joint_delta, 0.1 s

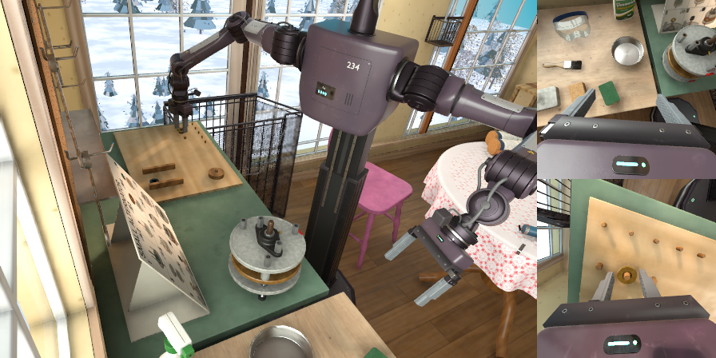R joints 94 115 -131 71 -53 10 55, 100 -695 37, 1 1 -100, 8 100 1, 45. L joints 131 93 -131 106 -59 13 67, 491 391 259, 44 -36 -83, -64 -77 -1, 110. Torso joints 865. Base. Camera 1116 415 836, -70 -43 -57, -59 80 11

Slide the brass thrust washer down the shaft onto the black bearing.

R506497486496510502504500 L500500500500499500500500 B500500500
